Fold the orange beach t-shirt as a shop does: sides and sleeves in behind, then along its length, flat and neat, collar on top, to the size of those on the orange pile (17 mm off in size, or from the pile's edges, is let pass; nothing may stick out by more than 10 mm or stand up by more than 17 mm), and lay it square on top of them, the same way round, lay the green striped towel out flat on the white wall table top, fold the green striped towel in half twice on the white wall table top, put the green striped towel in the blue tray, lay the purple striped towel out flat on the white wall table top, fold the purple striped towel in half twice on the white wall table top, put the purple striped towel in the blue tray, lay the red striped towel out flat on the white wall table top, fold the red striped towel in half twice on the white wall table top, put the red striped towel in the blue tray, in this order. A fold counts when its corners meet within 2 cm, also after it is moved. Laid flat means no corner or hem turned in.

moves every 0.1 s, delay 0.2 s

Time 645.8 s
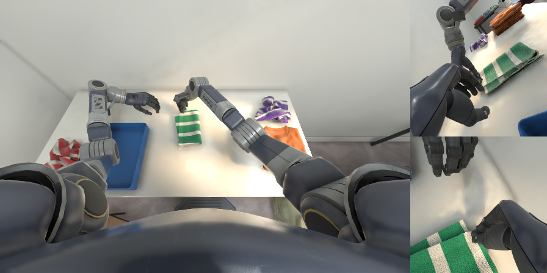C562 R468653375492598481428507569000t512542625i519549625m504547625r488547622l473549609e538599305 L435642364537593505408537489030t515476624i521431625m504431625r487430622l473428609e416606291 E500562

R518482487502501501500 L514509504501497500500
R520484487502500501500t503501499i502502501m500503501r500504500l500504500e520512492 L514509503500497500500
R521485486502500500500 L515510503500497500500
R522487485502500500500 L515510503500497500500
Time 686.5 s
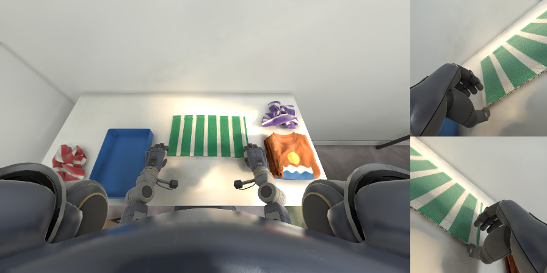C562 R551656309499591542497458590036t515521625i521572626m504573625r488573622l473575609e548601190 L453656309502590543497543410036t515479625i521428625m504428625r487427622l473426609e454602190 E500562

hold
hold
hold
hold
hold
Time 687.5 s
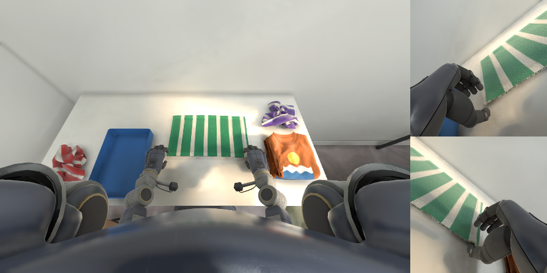C562 R551656308499591542497458590036t515521625i521572626m504573625r488573622l473575609e549599189 L454655308502590543497543410036t515479625i521428625m504428625r487427622l473426609e453600189 E500562

hold
hold
Le497500500
hold
Le497500500
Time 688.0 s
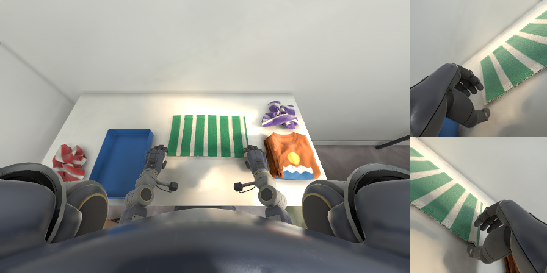C562 R551655307499591543497457590036t515521625i521572626m504573625r488573622l473575609e549599188 L453655308502590543497543410036t515479625i521428625m504428625r487427622l473426609e453600189 E500562

Re504500500
R500499501 L500499501
R500494505498500501500e490505504 L501494505498500500500
R501487511496501501500e475510511 L502487510496499500500
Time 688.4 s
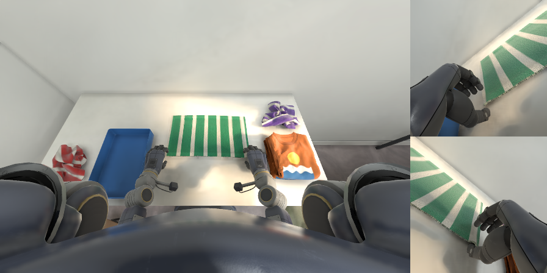C562 R551655307499591542497458590036t515521625i521572626m504573625r488573622l473575609e550599188 L453655308502590543497543410036t515479625i521428625m504428625r487427622l473426609e451600188 E500562

R501480518494501500500 L502480517494499500500e536515519
R502476523492500500500e469526531 L503475523492500500500e532524530
R503478528491500500500e487535540 L502479528491500500500e516533540
R503484532491501500500e501539548 L502485532491499500500e499539547
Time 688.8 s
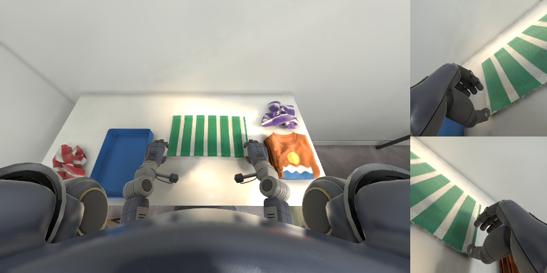C562 R551649313499593536498464593036t515521625i521572626m504573625r488573621l473575609e540604194 L454649313501593536497536407036t515479625i521428625m504428625r487427622l473426609e462604193 E500562

R503492535491501500500 L503492536491499500500
R502498537492501499500 L502498538492499500500
R501501539493501500500 L502500540493499500500
R501501540493501500500 L502500541493500500500
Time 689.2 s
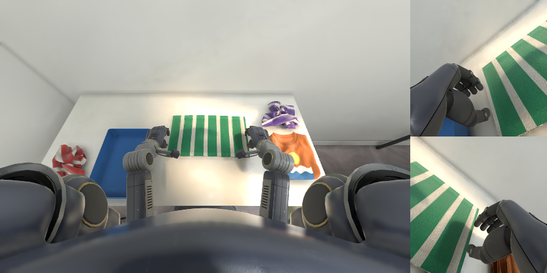C562 R552643327499597523499477597036t515521625i521572626m504573625r488573621l473575609e539620214 L455643327501597523499523403036t515479625i521428625m504428625r487427622l473426609e464619213 E500562

R502500540493501500500 L502500542493500500500
R502500540494501500500 L502500542494500500500
R501500539494501500500 L502500540494500500500
R500501537494501500500 L502501538494500500500
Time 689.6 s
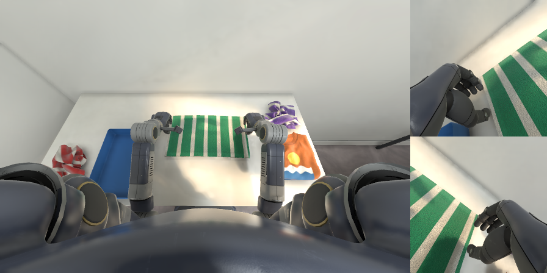C562 R553644344500599512501488599036t515521625i521572626m504573625r488573621l473575609e551629239 L456644345500599512499512401036t515479625i521428625m504428625r487427622l473426609e450629240 E500562

R501505535495501500500 L502505536495499500500
R501511532495501500500 L501511534495499500500
R501517528495502500500 L501517529495499500500
R500520524496502500500 L501520524496499500500
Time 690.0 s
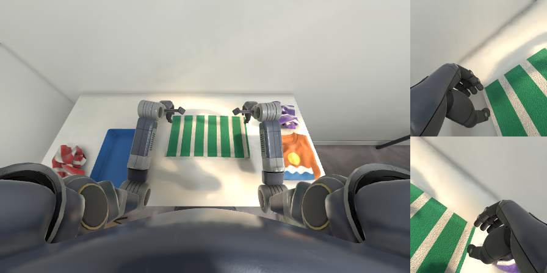C562 R554646360500600503503497600036t515521625i521572626m504573625r488573621l473575609e561628260 L457646361500600503500503400036t515479625i521428625m504428625r487427622l473426609e440628262 E500562

R500518518497502500500 L501518518497499500500
R501514511498501500500 L500513512
R501507505 L500507506500500500500
hold
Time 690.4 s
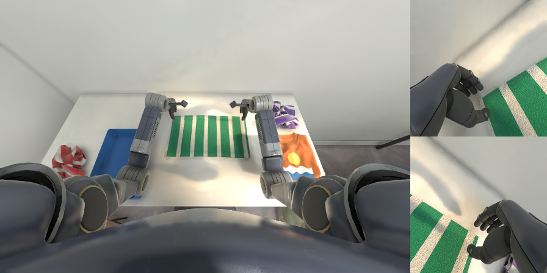C562 R554655369500600496505504600036t515521625i521572626m504573625r488573621l473575609e564625271 L457655371500600496502496400036t515479625i521428625m504428625r487427622l473426609e437624274 E500562

hold
hold
hold
L500499499
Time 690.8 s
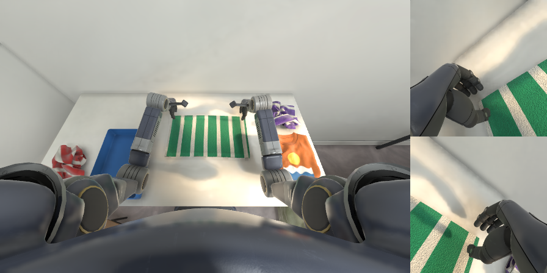C562 R554656370500600496505504600036t515521625i521572626m504573625r488573621l473575609e564625272 L457656372500600496501496400036t515479625i521428625m504428625r487427622l473426609e437623275 E500562

R500499499
L500498498
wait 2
R500499499
hold
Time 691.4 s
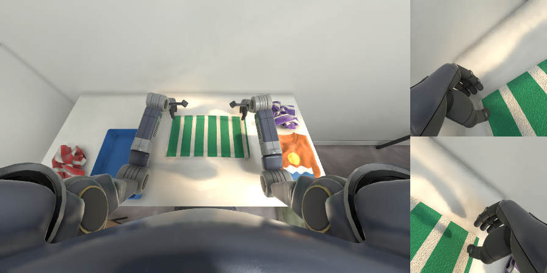C562 R554656370500600496505504600036t515521625i521572626m504573625r488573621l473575609e564625272 L457656372500600496501496400036t515479625i521428625m504428625r487427622l473426609e437624275 E500562

R500500499 L500500499
R500502498 L500502499
R500504498 L500505498
R500506498 L500507498
R501508498 L499508498
R501509498 L499508498
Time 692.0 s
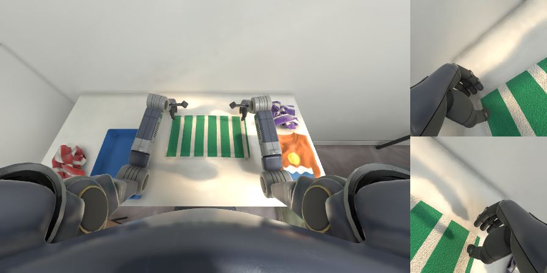C562 R554657370500600496505504600036t515521625i521572626m504573625r488573621l473575609e564625271 L457657372500600496501496400036t515479625i521428625m504428625r487427622l473426609e437624274 E500562

R501507499 L500507498
R500505499 L500505499
R500503499 L500503499
L500501499
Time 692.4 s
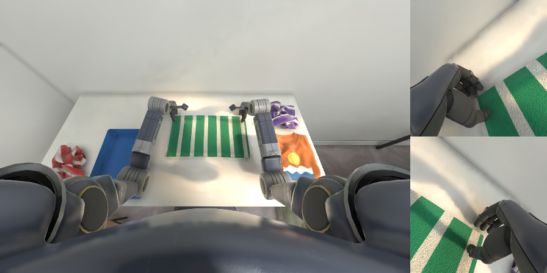C562 R554661370500600496505504600036t515521625i521572626m504573625r488573621l473575609e563626270 L457661372500600496502496400036t515479625i521428625m504428625r487427622l473426609e438624273 E500562

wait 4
L500501499
Lt500499500
hold
hold
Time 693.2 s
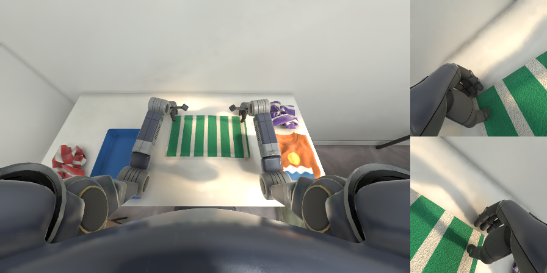C562 R554661370500600496505504600036t515521625i521572626m504573625r488573621l473575609e563626270 L457661372500600496501496400036t515479624i521428625m504428625r487427622l473426609e438624273 E500562

R500500497t500505500i500494500m500495500r500495500l500495500 L500500498t500495500i500505500m500505500r500505500l500505500
R500500496 L500500497
R500500496t500505500i500493500m500495500r500495500l500495500 L500500496t500495500i500505500m500505500r500505500l500505500
R500500496t500505500i500493500m500495500r500495500l500495500 L500501496t500495500i500505500m500505500r500505500l500505500
R500500496t500505500i500493500m500495500r500495500l500495500 L500501496t500495500i500505500m500505500r500505500l500505500
R500500497t500505500i500493500m500495500r500495500l500495500 L500501496t500495500i500505500m500505500r500505500l500505500
